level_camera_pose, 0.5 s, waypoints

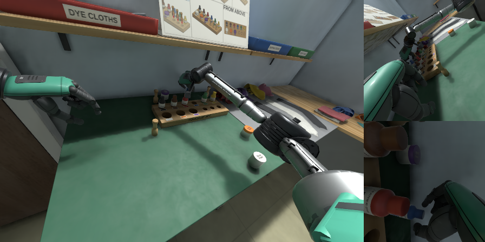R 87 287 659, 38 71 60, -85 0 53, 21, tips 15 21 124, 15 72 126, 7 43 74, -10 40 66, -21 39 60. L -219 239 265, 36 90 24, -75 43 -50, 21, tips 15 -22 124, 15 -71 125, 6 -44 75, -10 -40 66, -22 -39 59. Base. Head -28 20. Camera 1106, 11 62 77, 98 -17 0
R522572415538571560415500553021t500500500i500500500m500500500r500500500l500500500 L445560316536590524425543450021t500500500i500500500m500500500r500500500l500500500 B500500500 E500500

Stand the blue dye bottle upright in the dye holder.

R522573415538571560415500553022t499500500i500499500 Lt500499500
